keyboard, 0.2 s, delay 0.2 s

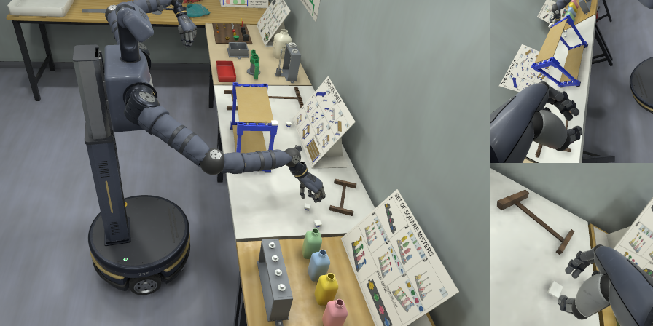R 355 1150 1205, 0 100 0, 97 0 -23, 37, tips 15 21 124, 24 73 125, 7 73 125, -10 40 66, -22 40 59. L -240 884 2017, 0 100 0, -64 0 77, 16, tips 15 -31 124, 23 -63 125, 7 -62 125, -10 -40 66, -21 -40 59. Base. Camera 1222, 5 63 77, 100 -8 0

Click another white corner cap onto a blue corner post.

L> x1
